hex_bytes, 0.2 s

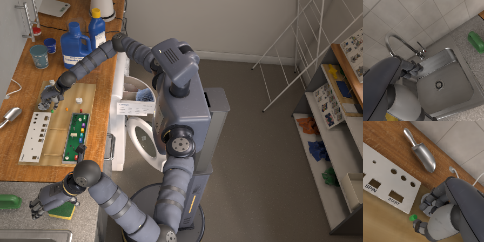R -489 1384 1201, 0 100 0, -100 0 -1, 9, tips 15 30 124, 15 64 125, 7 44 75, -9 40 66, -21 39 60. L -253 1029 496, 0 100 0, 99 0 17, 96, tips 15 12 123, 21 -106 124, 4 -106 125, -13 -107 122, -28 -104 102. Base. Camera 1431, 10 76 65, 99 -13 0

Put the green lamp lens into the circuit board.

804800895800800800E7A800800800800800800800800800800800800800800800800800800800800800000800800800800800800800800800800800800800800800800800800
